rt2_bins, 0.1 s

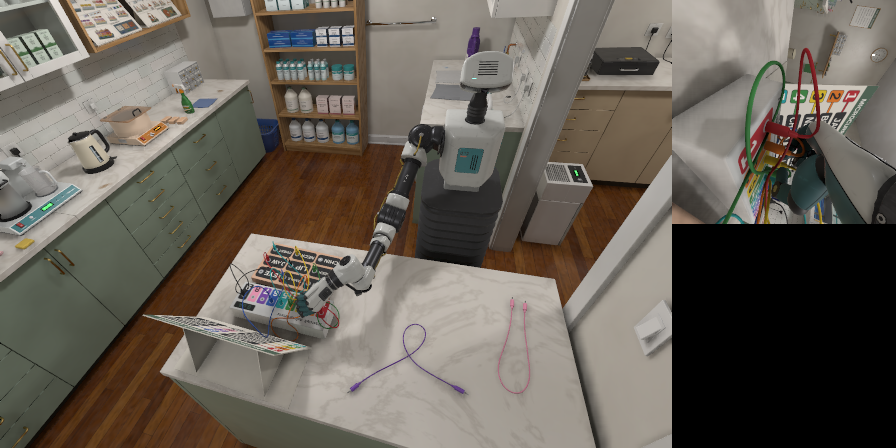R 665 -511 969, 0 -88 -48, 100 0 0, 5, tips 18 32 106, 18 62 108, 7 43 74, -10 40 66, -21 39 59. Base. Camera 1198 -136 1898, -69 -26 -68, -27 96 -9

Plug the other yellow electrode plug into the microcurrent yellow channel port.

0 129 136 138 128 128 128 241 128 128 128 128 128 128 128 128 128 128 128 128 128 128 128 128 128 128
